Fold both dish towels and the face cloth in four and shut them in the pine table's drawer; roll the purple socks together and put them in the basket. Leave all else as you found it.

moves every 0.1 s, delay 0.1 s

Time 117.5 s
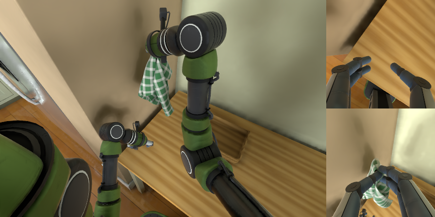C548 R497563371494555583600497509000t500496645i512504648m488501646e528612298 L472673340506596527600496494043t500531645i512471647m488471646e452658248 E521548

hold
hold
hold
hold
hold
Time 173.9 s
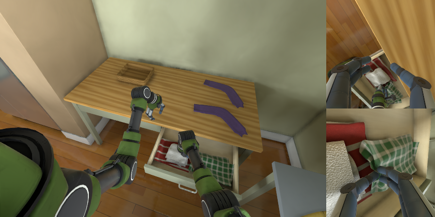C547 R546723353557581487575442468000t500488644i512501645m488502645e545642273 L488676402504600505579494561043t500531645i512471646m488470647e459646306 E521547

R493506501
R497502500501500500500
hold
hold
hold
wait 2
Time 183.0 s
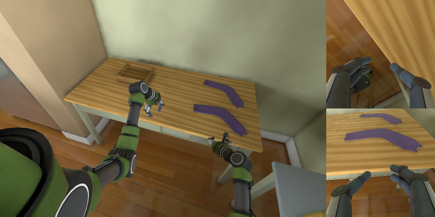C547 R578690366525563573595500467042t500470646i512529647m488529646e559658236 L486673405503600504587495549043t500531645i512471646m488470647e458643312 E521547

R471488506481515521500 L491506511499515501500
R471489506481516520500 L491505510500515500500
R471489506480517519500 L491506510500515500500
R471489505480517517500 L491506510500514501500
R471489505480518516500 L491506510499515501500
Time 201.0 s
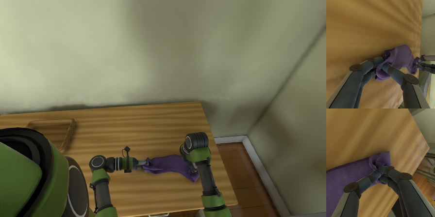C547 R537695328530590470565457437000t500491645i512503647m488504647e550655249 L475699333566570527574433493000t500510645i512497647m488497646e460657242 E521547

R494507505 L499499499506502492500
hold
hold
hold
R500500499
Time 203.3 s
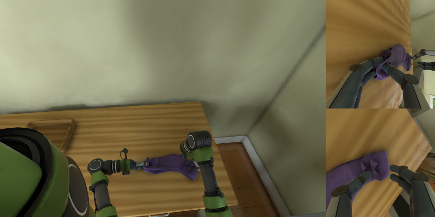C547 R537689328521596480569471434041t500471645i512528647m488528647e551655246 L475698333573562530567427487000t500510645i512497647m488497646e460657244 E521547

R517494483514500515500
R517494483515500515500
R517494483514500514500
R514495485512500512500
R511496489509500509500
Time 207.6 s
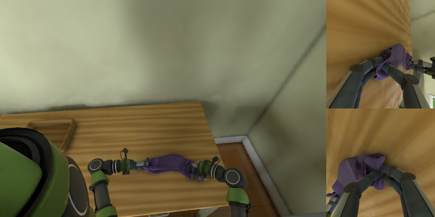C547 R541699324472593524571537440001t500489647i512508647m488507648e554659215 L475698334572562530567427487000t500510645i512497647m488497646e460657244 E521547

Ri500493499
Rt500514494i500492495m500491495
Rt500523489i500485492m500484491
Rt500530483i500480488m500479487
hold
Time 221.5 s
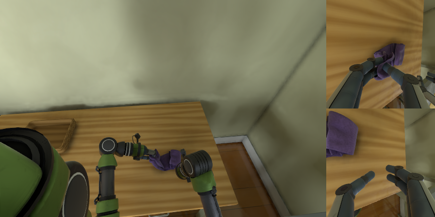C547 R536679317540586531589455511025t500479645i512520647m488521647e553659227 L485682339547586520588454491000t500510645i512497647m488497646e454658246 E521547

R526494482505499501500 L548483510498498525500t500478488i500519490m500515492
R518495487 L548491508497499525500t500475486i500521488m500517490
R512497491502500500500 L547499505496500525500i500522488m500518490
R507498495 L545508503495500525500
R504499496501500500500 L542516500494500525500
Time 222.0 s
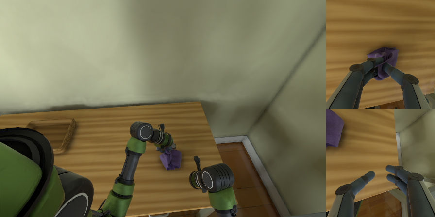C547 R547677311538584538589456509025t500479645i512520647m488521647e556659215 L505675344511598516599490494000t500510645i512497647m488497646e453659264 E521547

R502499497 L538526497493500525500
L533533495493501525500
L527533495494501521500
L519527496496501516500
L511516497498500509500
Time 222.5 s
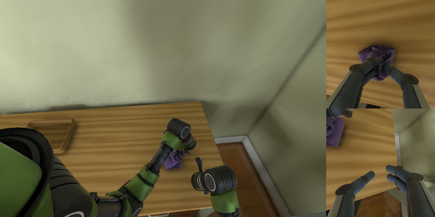C547 R548677310538584538589456508025t500479645i512520647m488521647e556658213 L520687343474596506596527492000t500509645i512497647m488497646e466656278 E521547

hold
hold
hold
hold
hold
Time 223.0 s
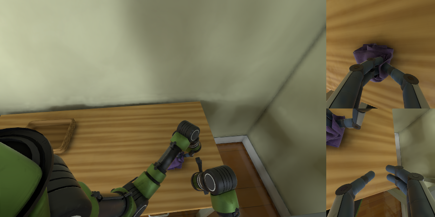C547 R548677310538584538589456508025t500479645i512520647m488521647e556658213 L523691343466594505593535492000t500509645i512497647m488497646e469655280 E521547

hold
L499499500
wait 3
L502499499t500475486i500521488
L504498499t500485492i500510493m500507495
L505498499t500506499i500489499m500487500
L506497499t500521501i500474500m500474501
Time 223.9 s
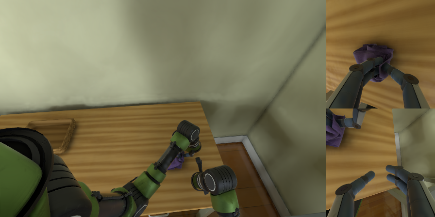C547 R548677310538584538589456508025t500479645i512520647m488521647e556658213 L523690343466594505594534492000t500509645i512497647m488497646e469655280 E521547

L506493498500500499500t500525502i500472500m500472501
L505489498500500497500t500518501i500480500m500481501
L495487500499500492500t500507500i500492500m500492500
L483487501498500486500t500501500
L470490502497500481500
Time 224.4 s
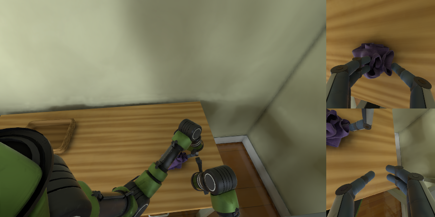C547 R548677310538584538589456508025t500479645i512520647m488521647e556658213 L525687342469595504595531492046t500533646i512469647m488469647e470655281 E521547

L464493502497500479500
L466495502497500481500
L473497501498500485500
L485498501499500491500
hold
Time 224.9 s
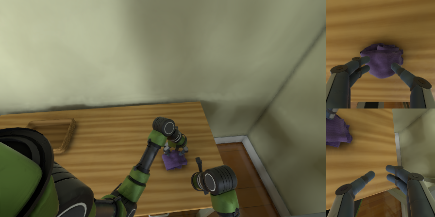C547 R548677310538584538589456508025t500479645i512520647m488521647e557658213 L513684344497600500600504491046t500532646i512469647m488469647e459658274 E521547

L499499500
hold
hold
L501501497500497500500t500504500i500496500m500496500
L503503495500495500500t500513500i500488500m500488500
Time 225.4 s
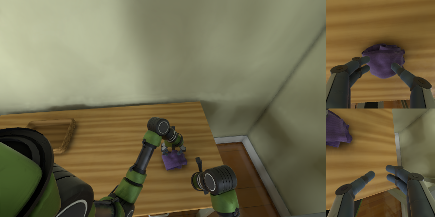C547 R548677310538584538589456508025t500479645i512520647m488521647e556658213 L511684344500600500600500491047t500532646i512468647m488468647e458658273 E521547

L505506492500491500500t500520500i500480500m500480500
L507509490500489500500t500525500i500475500m500475500
L508512489500488500500t500526499i500474499m500474499
L507515491501489500500t500521500i500479500m500479500
L504520493501492500500t500514499i500486499m500486499
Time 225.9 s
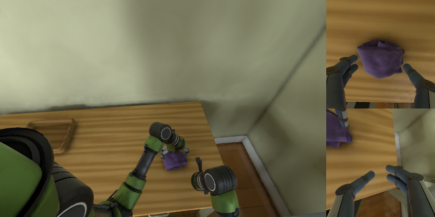C547 R548677310538584538589456508025t500479645i512520647m488521647e556658213 L514688340500600500600500505110t500564646i512437647m488437647e456658269 E521547

L502524496
L500524498t500502500
L500520499
hold
L500505499
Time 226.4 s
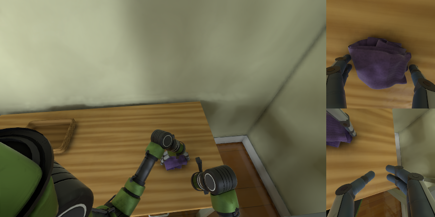C547 R548677310538584538589456508025t500479645i512520647m488521647e556658213 L515697339500600500599500510126t500574646i512427647m488427646e454659265 E521547

hold
hold
hold
Lt500496500i500504500m500505500
Lt500488500i500512500m500512500
Li500512500m500512500
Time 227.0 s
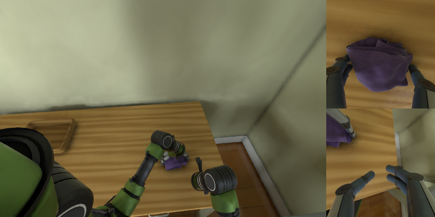C547 R548677310538584538589456508025t500479645i512520647m488521647e556658213 L515698339500600500599500510124t500571646i512430647m488431647e454659265 E521547

Lt500490500i500511500m500511500
Lt500489500i500511500m500512500
Lt500489500i500511500m500512500
Lt500490500i500511500m500512500
Lt500490500i500511500m500512500
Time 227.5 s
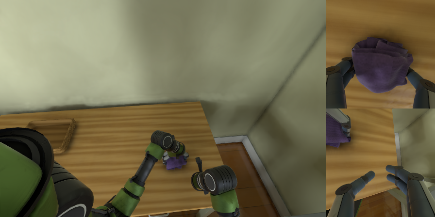C547 R548677310538584538589456508025t500479645i512520647m488521647e556658213 L515698339500600500599500510086t500553646i512449647m488450647e454659265 E521547

Lt500490500i500512500m500512500
Lt500489500i500512500m500512500
Lt500489500i500512500m500512500
Lt500488500i500512500m500512500
Lt500488500i500512500m500512500
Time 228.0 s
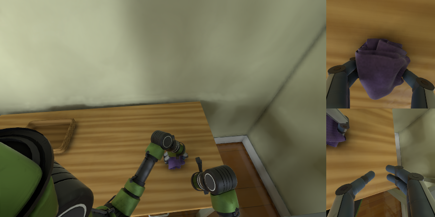C547 R548677310538584538589456508025t500479645i512520647m488521647e556658213 L515698339500600500599500510054t500538646i512466647m488467647e454659265 E521547

Lt500487500i500513500m500512500
Lt500486500i500513500m500513500
Lt500486499i500513499m500513499
Lt500491499i500506499m500502499
Lt500492497i500506498m500507498
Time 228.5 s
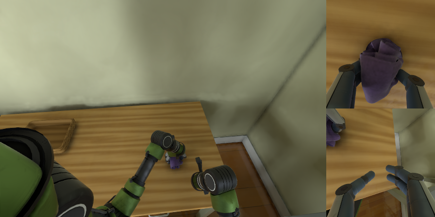C547 R548677310538584538589456508025t500479645i512520647m488521647e556659213 L515698339500600500599500510021t500520646i512482647m488483647e454659265 E521547

Lt500488495i500509497m500511497
Lt500485494i500512496m500514496
Lt500487495
hold
Li500509497
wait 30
L500493500
L499486500
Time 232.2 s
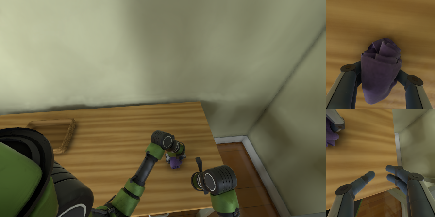C547 R548677310538584538589456508025t500479645i512520647m488521647e556658213 L515698339500600500599500510013t500516645i512486646m488486646e454659265 E521547

L496476502
L491469505
L481466512500499500500
L470469518501498500500
L459477525501498500500
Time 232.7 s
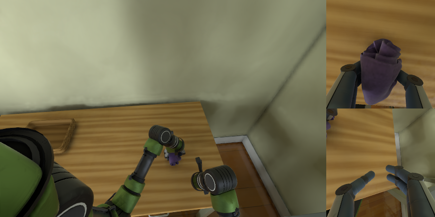C547 R548677310538584538589456508025t500479645i512520647m488521647e556659213 L512688341500600501599500510013t500516645i512486646m488486646e455659267 E521547

L451484530502498499500
L445489533502497499500
L443492534502497500500
L443492535502497500500
L443492535502497500500
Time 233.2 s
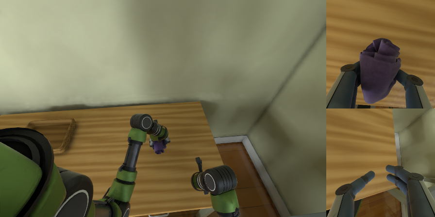C547 R548677310538584538589456508025t500479645i512520647m488521647e556658213 L492681354501600503599498514013t500516645i512486646m488486646e454658272 E521547

L443492534502497500500
L443492534502497500500
L443492535503497500500
L443492535503497500500
L443492534502497500500
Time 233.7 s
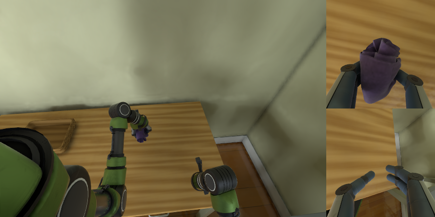C547 R548677310538584538589456508025t500479645i512520647m488521647e556658213 L467678370502600506598497519013t500516645i512486646m488486646e451656284 E521547

L443491534502497500500
L443491534502497500500
L443491534502497500500
L443492534502497500500
L444491534503497500500
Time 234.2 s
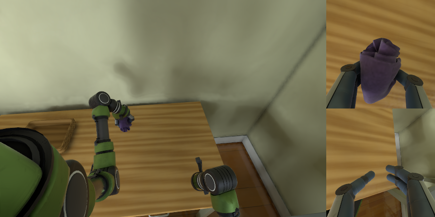C547 R548677310538584538589456508025t500479645i512520647m488521647e557658213 L442675385502600508597496523013t500516645i512486646m488486646e443651298 E521547

L444491534503497500500
L445491534503497500500
L449492531502497500500
L455493527502497500500
L466494520
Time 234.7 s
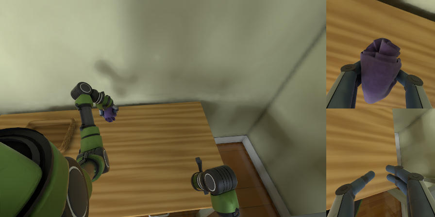C547 R548677309538584538589456508025t500479645i512520647m488521647e557658213 L418672400503599511596494527013t500516645i512486646m488486646e431641312 E521547

L477495513
L488496506
hold
hold
hold
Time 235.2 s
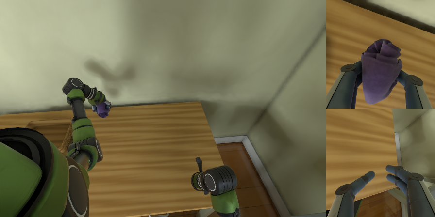C547 R548677309538584538589456508025t500479645i512520647m488521647e557658212 L408671406503599512596494528013t500516645i512486646m488486646e425635318 E521547

hold
hold
hold
L502498498
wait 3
B500501501
B497508510
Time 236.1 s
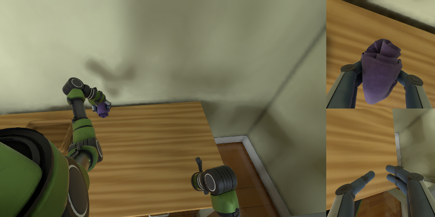C547 R548677309538584538589456508025t500479645i512520647m488521647e557658212 L408671406502599513596494528013t500516645i512486646m488486646e425635317 E521547

B493520526
B489534544
R495498499 B485544557
B482550563
B482550564
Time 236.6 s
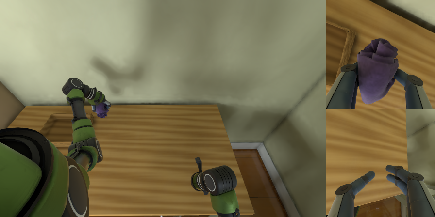C547 R547677309538584538589456508025t500479645i512520647m488521647e555658212 L407670406502599513596495528013t500516644i512486646m488486646e423635317 E521547

L501497498501500499500 B485544558
B488534546
B492521528
B497508511
hold
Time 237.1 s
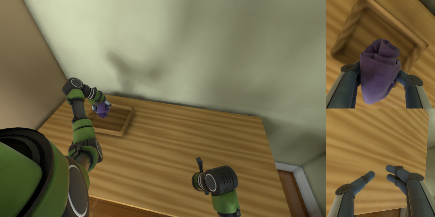C547 R550676309539584538589455508025t500479645i512520647m488520647e559658212 L410671406504599513596493528012t500516644i512486646m488486646e428635317 E521547

hold
hold
L497501499500499500500
hold
hold
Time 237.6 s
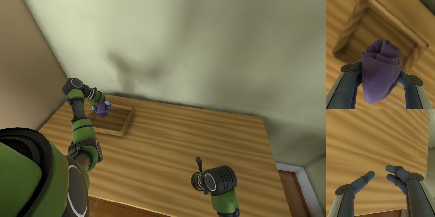C547 R548677309538584538589456508025t500479645i512520647m488520647e556658212 L408670406503599513596493528012t500516644i512486646m488486646e425635317 E521547

hold
hold
L501498499
hold
hold
